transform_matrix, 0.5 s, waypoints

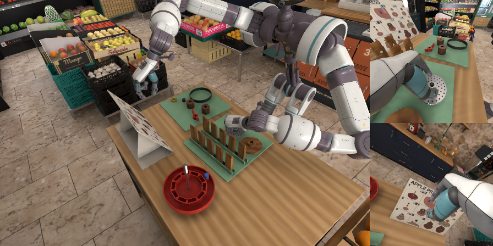R 842 -147 1203, 0 0 -100, 99 -12 0, 16, tips 21 32 153, 23 83 155, 9 54 93. L 466 63 914, -42 -31 -85, -61 80 0, 26, tips 21 -25 153, 22 -90 155, 9 -54 93. Base. Camera 1136 698 1806, -36 -64 -68, -82 56 -10
right matrix: 0.121 0.993 0.004 0.842 0.993 -0.121 -0.001 -0.147 -0.001 0.004 -1.000 1.203; gripper: 0.016; thumb: 0.021 0.032 0.153; index: 0.023 0.083 0.155; middle: 0.009 0.054 0.093
left matrix: -0.678 -0.606 -0.416 0.466 -0.519 0.796 -0.313 0.063 0.521 0.004 -0.854 0.914; gripper: 0.026; thumb: 0.021 -0.025 0.153; index: 0.022 -0.090 0.155; middle: 0.009 -0.054 0.093
base: 0.000 0.000 0.000

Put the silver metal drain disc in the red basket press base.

right matrix: 0.121 0.993 0.003 0.842 0.993 -0.121 -0.001 -0.147 -0.001 0.004 -1.000 1.202; thumb: 0.022 0.032 0.153; middle: 0.009 0.054 0.092
left matrix: -0.679 -0.606 -0.415 0.466 -0.514 0.795 -0.321 0.062 0.524 -0.005 -0.851 0.894; thumb: 0.021 -0.028 0.153; index: 0.022 -0.089 0.155; middle: 0.008 -0.055 0.093
